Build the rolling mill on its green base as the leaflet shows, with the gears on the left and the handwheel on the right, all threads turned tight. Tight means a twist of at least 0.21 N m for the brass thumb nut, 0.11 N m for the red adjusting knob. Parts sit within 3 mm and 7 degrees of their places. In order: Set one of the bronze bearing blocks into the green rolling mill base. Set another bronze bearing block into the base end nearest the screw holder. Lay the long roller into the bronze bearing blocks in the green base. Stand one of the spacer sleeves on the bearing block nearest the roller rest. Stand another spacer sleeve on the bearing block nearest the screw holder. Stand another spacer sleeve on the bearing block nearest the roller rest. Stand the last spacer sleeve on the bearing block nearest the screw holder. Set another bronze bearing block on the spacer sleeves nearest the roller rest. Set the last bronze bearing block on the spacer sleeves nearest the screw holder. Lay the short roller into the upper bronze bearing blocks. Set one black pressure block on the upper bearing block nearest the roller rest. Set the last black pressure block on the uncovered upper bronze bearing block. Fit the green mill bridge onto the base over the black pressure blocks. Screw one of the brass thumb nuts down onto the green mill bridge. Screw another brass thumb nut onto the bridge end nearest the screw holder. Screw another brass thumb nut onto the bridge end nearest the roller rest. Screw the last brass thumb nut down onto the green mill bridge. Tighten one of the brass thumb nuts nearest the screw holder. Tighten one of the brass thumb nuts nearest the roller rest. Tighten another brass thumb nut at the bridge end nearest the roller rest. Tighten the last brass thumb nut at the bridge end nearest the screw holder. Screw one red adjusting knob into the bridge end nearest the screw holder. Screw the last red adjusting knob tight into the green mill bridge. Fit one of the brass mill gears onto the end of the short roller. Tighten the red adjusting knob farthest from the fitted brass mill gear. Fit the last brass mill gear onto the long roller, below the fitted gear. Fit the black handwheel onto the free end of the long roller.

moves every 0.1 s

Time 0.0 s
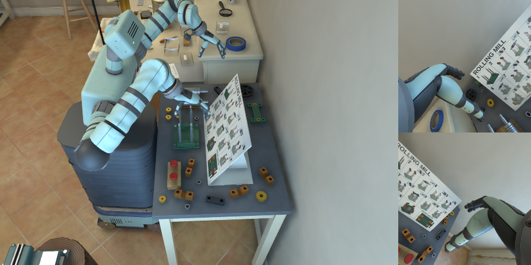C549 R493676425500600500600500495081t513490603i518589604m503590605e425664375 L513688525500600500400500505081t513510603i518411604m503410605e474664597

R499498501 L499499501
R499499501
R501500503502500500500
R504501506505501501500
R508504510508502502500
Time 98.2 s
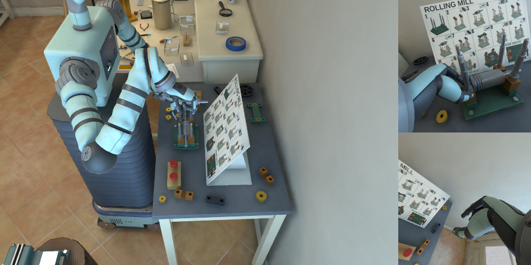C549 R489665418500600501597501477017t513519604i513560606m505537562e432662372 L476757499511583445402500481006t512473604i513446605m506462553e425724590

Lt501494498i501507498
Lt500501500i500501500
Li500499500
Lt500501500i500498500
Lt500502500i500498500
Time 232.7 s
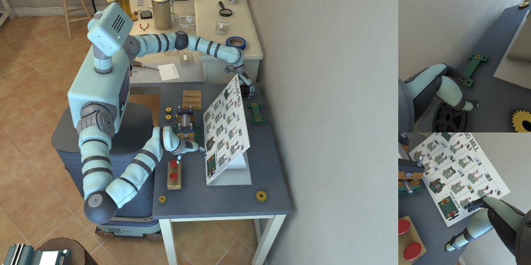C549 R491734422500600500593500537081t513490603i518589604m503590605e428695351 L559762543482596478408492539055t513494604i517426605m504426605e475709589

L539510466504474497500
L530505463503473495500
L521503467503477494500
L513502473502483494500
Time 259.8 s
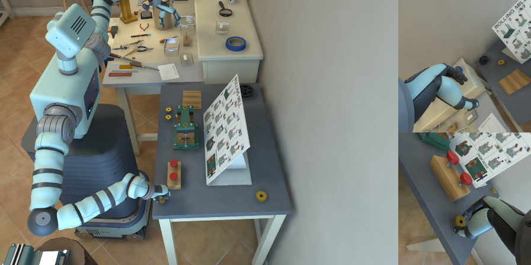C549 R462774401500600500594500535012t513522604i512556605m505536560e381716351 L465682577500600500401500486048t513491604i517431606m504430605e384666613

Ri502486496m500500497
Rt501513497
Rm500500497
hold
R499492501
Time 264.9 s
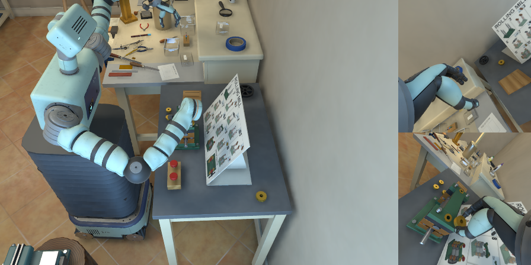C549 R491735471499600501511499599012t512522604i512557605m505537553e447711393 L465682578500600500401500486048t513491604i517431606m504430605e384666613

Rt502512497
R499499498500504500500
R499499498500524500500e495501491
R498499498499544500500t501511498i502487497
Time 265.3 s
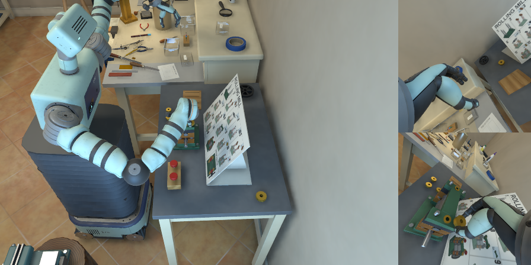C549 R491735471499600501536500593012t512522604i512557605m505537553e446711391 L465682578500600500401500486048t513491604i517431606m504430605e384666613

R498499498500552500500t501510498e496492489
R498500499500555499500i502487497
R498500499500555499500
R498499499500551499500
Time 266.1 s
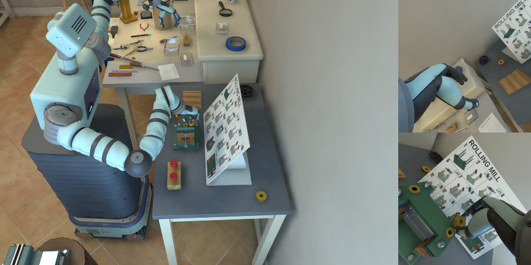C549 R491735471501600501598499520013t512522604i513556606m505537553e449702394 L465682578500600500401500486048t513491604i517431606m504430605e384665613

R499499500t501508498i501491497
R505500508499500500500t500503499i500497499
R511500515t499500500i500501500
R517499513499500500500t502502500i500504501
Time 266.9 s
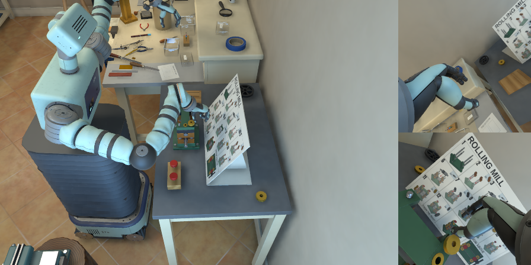C549 R501736474500600499598501519019t516518605i513560605m505537553e451702400 L465682578500600500401500486048t513491604i517431606m504430605e384665613

R497498483t494486499i500512500m500499506
R490498489t496483499m500499506
R486498496t498482499m500500504
R485498504t501485499m500501503
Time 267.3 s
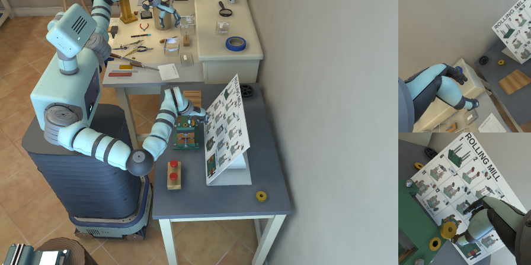C549 R499736469500600499598500520036t508505604i513572605m505536560e450702395 L465682577500600500401500486048t513491604i517431606m504430605e384666613

R488498510t503491499
R496498513t503497500m500500501
R503498513t502505501
R509499509t502508501
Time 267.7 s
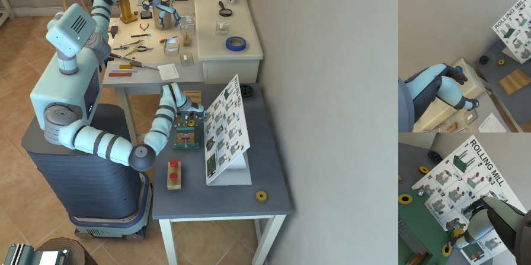C549 R497736475500600499598500520045t513497603i513572605m505536562e451702399 L465682578500600500401500486048t513491604i517431606m504430605e384665613

R513499503t501511501
R514498495t499512501
R512498488t497513501
R505499483t493511501
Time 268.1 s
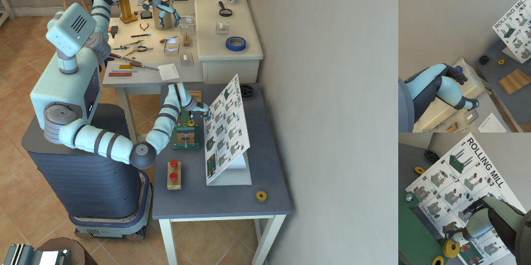C549 R502735475500600499598500519034t522508604i513572605m505536562e452702401 L465682578500600500401500486048t513491604i517431606m504430605e384665613

R498500480t489508500
R489500485t489501500
R483499492t490495499
R483498502t493490500
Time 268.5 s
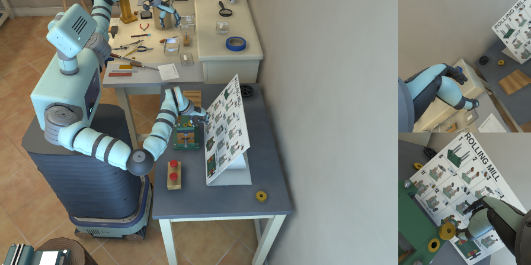C549 R499736469500600499598500519024t509518604i513572605m505536562e450702395 L465682577500600501401500486048t513491604i517431606m504430605e384665613

R486498510t498488500
R494499515t502489500
R501499516t507492501
R508498513t511498501
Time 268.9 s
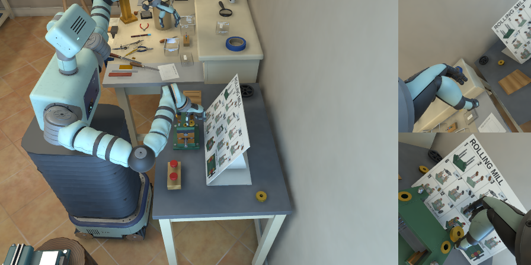C549 R497736474500600499598500520042t499500602i513572605m505536562e451702399 L465682577500600501401500486048t513491604i517431606m504430605e384666613

R514498507t514503502
R516498499t515510502
R516499491t508516501
R508500484t500517501
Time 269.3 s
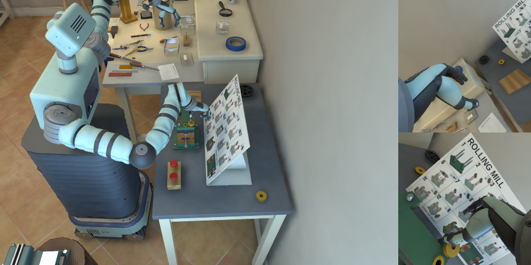C549 R502736475500600499598500519042t525500603i513572605m505536562e452702401 L465683579500600500401500486048t513491604i517431606m504430605e384665613

R498499480t495514500
R489499483t491509500
R484499490t488500501
R483500500t489490502
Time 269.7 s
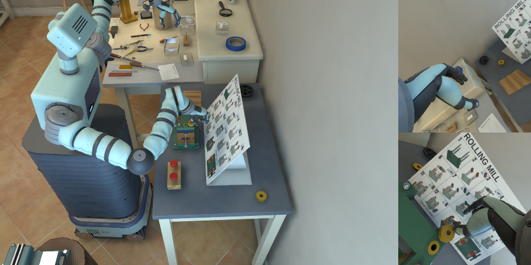C549 R499735470500600500598500519015t520527601i513572605m505536562e450702396 L465682577500600500401500486048t513491604i517431606m504430605e384665613

R485500509t488482502
R490500513t488474502
R496499514t493468503
R502499511t497464502
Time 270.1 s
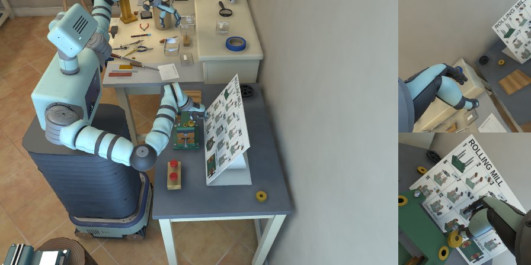C549 R499735475500600499598500519017t507525602i513572605m505536562e451701399 L465682578500600500401500486048t513491604i517431606m504430605e384666613

R507500504t501463500
R509501495t503465498
R507501488t506469497
R500502484t504474496
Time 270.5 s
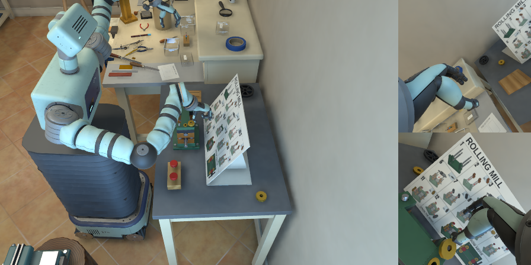C549 R503735474500600499598500520034t514508604i513572605m505536562e452701401 L465682578500600500401500486048t513491604i517431606m504430605e384665613

R493502483t502480496
R485502486t498483496
R481502490t495483497
R484501495t495479498
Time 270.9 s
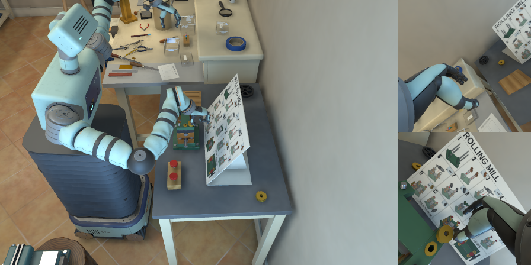C549 R500736469500600499598500519031t511511602i513572605m505536562e450701395 L466682577500600500401500486048t513491604i517431606m504430605e384666613

Rt499479499
Rt502490499
Rt500504502
Rt500509503
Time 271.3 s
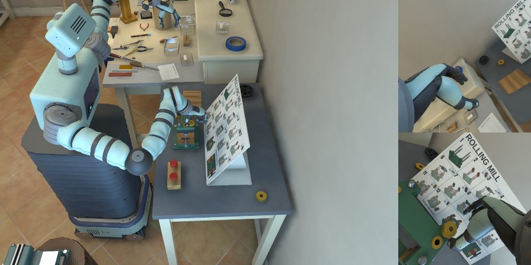C549 R498736470500600499598500520045t513497601i513572605m505536562e449702395 L465682578500600500401500486048t513491604i517431606m504430605e384666613

Rt500510503
R499499498t501509502
R500499499t502508501
Rt503507501
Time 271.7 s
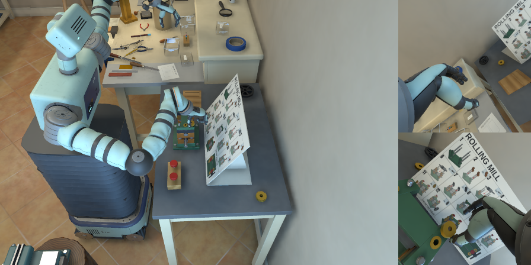C549 R499736469500600499598500520038t511504604i513572605m505536562e449702395 L465682577500600500401500486048t513491604i517431606m504430605e384665613

Rt503507500
Rt504507500
hold
Rt505507500
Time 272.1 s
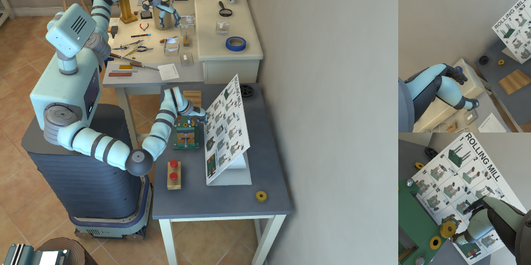C549 R499736469500600499598500520036t510506604i513572605m505536562e449702395 L465682577500600500401500486048t513491604i517431606m504430605e384665613

hold
Rt506506500
hold
hold
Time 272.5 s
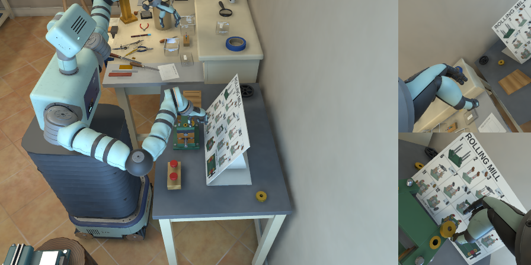C549 R499736469500600499598500520035t511507604i513572605m505536562e449702395 L465682577500600500401500486048t513491604i517431606m504430605e384665613

Rt507505501
hold
hold
R497498502t507505500
R495499504
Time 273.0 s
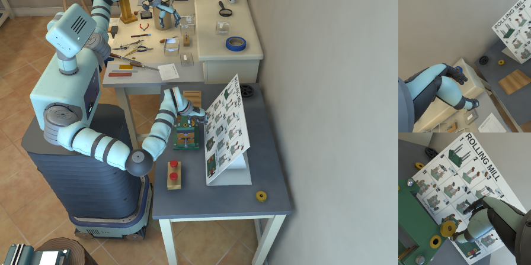C549 R498736469500600499598500520034t511508604i513572605m505536562e449702395 L465682577500600500401500486048t513491604i517431606m504430605e384665613

R495499505t508504500
R495498506
R495498508t510502501
R496499509t512502501
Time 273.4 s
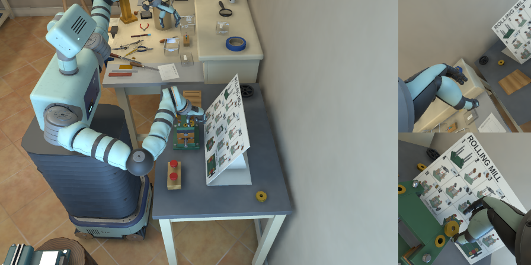C549 R497736471500600499598500521037t508505604i513572605m505536562e450702396 L465682577500600501401500486048t513491604i517431606m504430605e384665613

R497499509t513504500
R499498509t513507500
R502498508t510509500
R503499505t504510500
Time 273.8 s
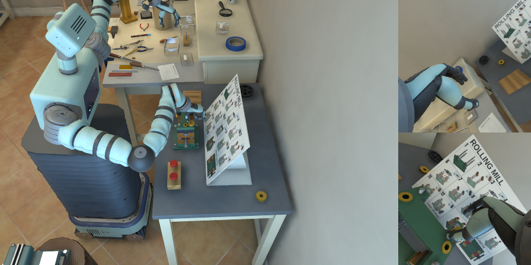C549 R497736475500600499598500520035t522506605i513572605m505536562e451702399 L465682578500600500401500486048t513491604i517431606m504430605e384665613

R503499503t501507500
R502498502
R502498502t498501500
R503498502t492497500
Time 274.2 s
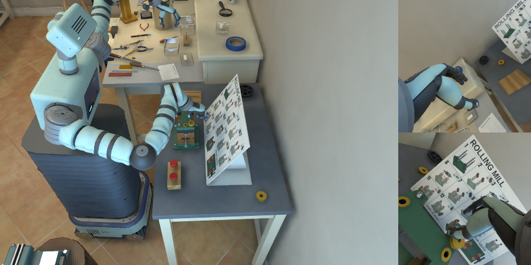C549 R498736476500600499598500520031t522511605i513572605m505536562e452702401 L465682577500600500401500486048t513491604i517431606m504430605e384665613

R504498501t491495500
R505498499t492495500
R505498498t492496500
R505499496t492498500
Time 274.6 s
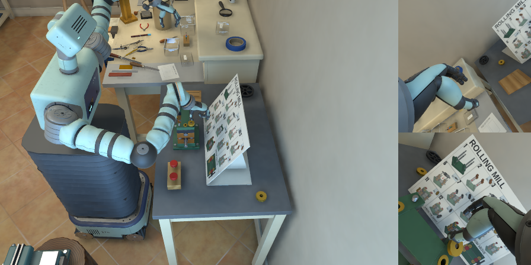C549 R501736477500600499598500519037t518505605i513572605m505536562e452702402 L465682578500600500401500486048t513491604i517431606m504430605e384665613

R504499494t491499499
R504499493t490500499
R499499498500500500500t488500499
R497499500t488498499
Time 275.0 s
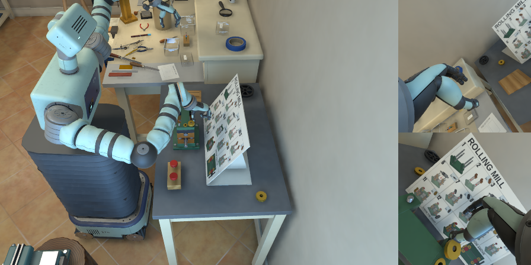C549 R502736476500600499598500519033t515509604i513572605m505536562e452702402 L465682578500600500401500486048t513491604i517431606m504430605e384665613

Rt490496499
Rt491495499
Rt492494499
Rt492493499
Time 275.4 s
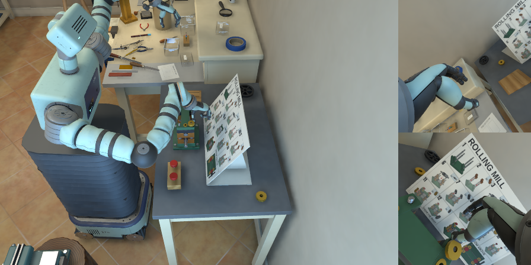C549 R502736477500600499598500519032t512510604i513572605m505536562e452702402 L465682578500600500401500486048t513491604i517431606m504430605e384665613

Rt494497500i500499500
R501498497t499503500i500495500
R505498497t500504500
R499499502t502504500i500495500
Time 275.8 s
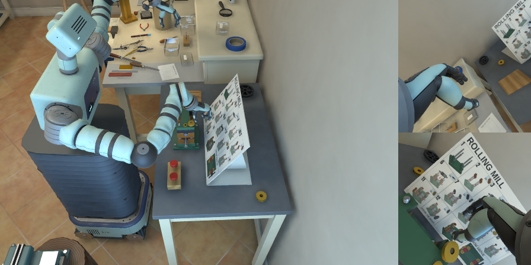C549 R503736476500600500598500519027t511512604i513568605m505536562e452702402 L465682577500600500401500486048t513491604i517431606m504430605e384665613

R489499508t502503500i500495500
R481498507t501503500
R477498502t501499500i500499500
R478499495t501501500i500498500
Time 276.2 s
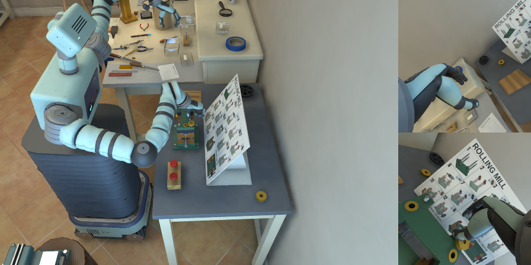C549 R495736478500600499598500519024t512514604i513564605m505536562e452702402 L465682578500600500401500486048t513491604i517431606m504430605e384665613

R481499489500499500500i500499500
R487499487497488499500t500501500
R493499489492474498500
R496499491489466496500
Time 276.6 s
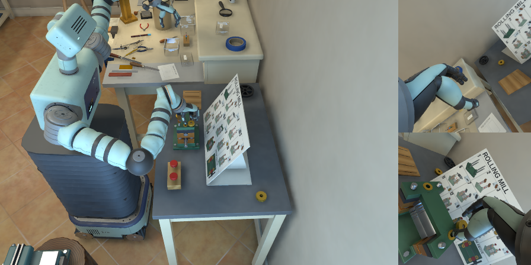C549 R491736474503600494592500538023t513515604i513563605m505536562e450702396 L465682577500600500401500486048t513491604i517431606m504430605e384665613

R496499491490463494500
R496499494491463492500
R496500497492463491500
R497500498493463490500
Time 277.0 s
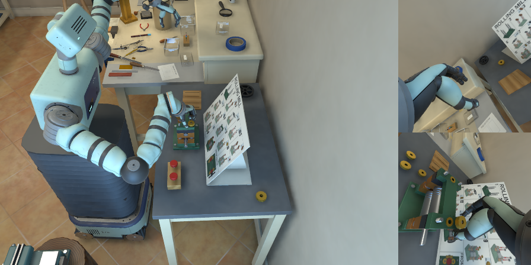C549 R490736471521597486557500582023t513515604i513563605m505536562e446705389 L465682578500600500401500486048t513491604i517431606m504430605e384665613

R497500498495463490500
R497500497496463489500
R497500497498462488500e491513490
R498500496500463488500
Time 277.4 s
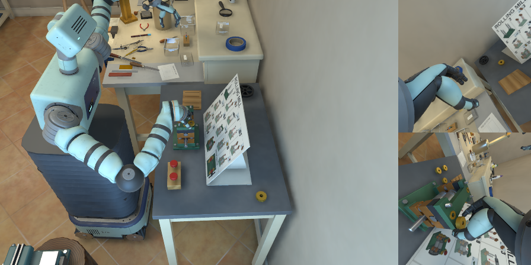C549 R490737471544590502496500600022t513515604i513563605m505536562e442709384 L465682578500600500401500486048t513491604i517431606m504430605e384666613

R498500496501464488500
R499500497502474491500
R499499498501489496500
hold
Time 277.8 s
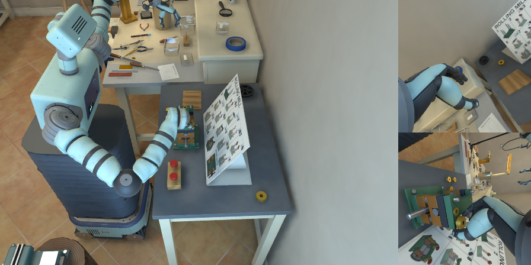C549 R490737471550585518466500594022t513515604i513563605m505536562e440713382 L465682577500600500401500486048t513491604i517431606m504430605e384666613

hold
R499499500
hold
hold
R498499500
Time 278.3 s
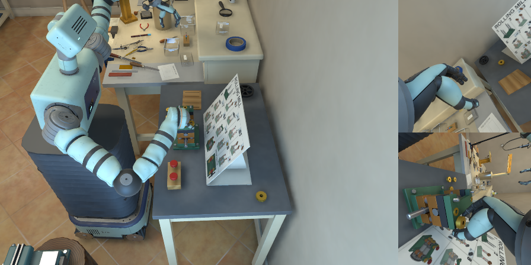C549 R490737471550585517467500594022t513515604i513563605m505536562e440713382 L465682578500600500401500486048t513491604i517431606m504430605e384666613

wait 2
Ri500498500
Rt500505500i500495500
Ri500495500
Ri500494500
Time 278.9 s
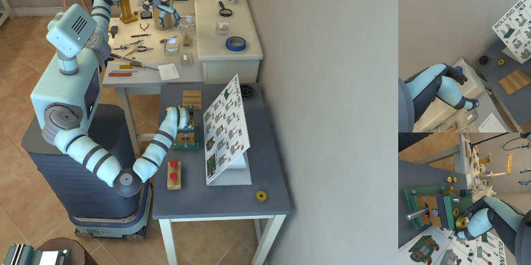C549 R490737471550585517467500594017t513518604i513560606m505536562e440713382 L465682578500600500401500486048t513491604i517431606m504430605e384666613

Rt500504500i500494500
Rt500504500i500494500
Rt500501500i500496499
Rt501516496i503482494m500500499
Rt503530488i506470485m500500497
Rt504537482i507464479
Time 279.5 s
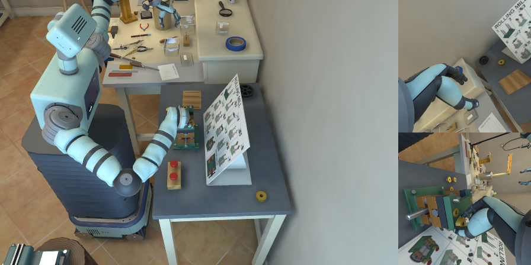C549 R490737471550585517466500594012t513521604i513555605m505536561e440713382 L465682578500600500401500486048t513491604i517431606m504430605e384666613

Ri507465480m500500497
Rt504537482i507465480m500500497
Rt504536482
Ri507464480m500500497
hold
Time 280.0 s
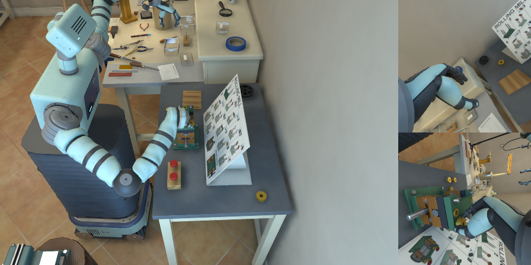C549 R489737471550585517466500594010t513523604i513554605m505536557e440713382 L465682578500600500401500486048t513491604i517431606m504430605e384666613

hold
R500499500500505500500i507464479m500500498
R500499501500513500500
R500498501500518500500
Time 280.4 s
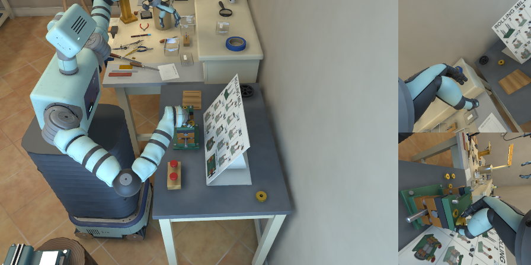C549 R489737471551585511479500598010t513523604i513555605m505537554e440712382 L465682577500600500401500486048t513491604i517431606m504430605e384666613

R500499501500518500500m500501499
R500499501500518500500
R500499501500518499500
R500498500500513499500
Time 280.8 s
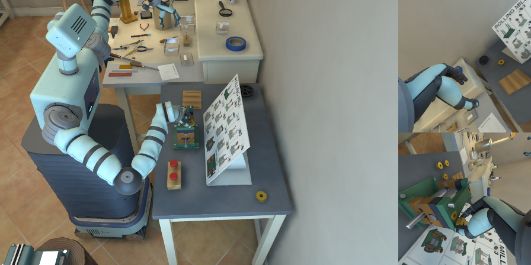C549 R489737472553585497505501600011t513523604i513555605m505537553e441711383 L465682578500600500401500486048t513491604i517431606m504430605e384666613

hold
hold
R500499499500508500500
R501499500500515500500
